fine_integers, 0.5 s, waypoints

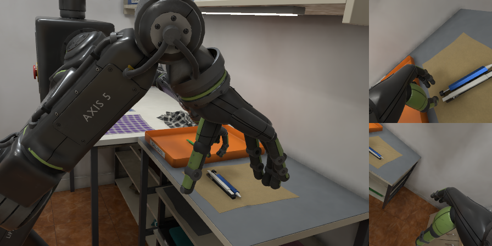R 157 -570 1119, 0 0 -100, 100 0 0, 96, tips 15 -12 123, 21 106 124, 4 106 125, -13 107 122, -28 104 102. L 480 -11 886, 0 0 -100, -100 -1 0, 28, tips 15 -25 124, 24 -69 126, 6 -68 125, -10 -40 66, -22 -39 59. Base. Camera -68 -891 1318, 41 86 -30, 91 -41 7
15675,-56980,111950,-22204,-22200,-18,9600,1494,-1202,12307,2112,10563,12425,395,10632,12533,-1255,10667,12163,-2815,10435,10224,47950,-1126,88581,-22319,22063,22,2831,1460,-2531,12442,2408,-6873,12551,579,-6849,12550,-966,-3987,6589,-2164,-3894,5924,0,0,0

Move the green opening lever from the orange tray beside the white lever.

15678,-56999,111934,-22214,-22206,-9,9600,1492,-1200,12307,2112,10562,12425,393,10631,12533,-1256,10666,12164,-2816,10434,10224,52619,18551,88440,-22558,21856,7,2833,1455,-2542,12442,2406,-6888,12553,575,-6939,12553,-970,-3987,6575,-2113,-3904,5879,-21,19,0
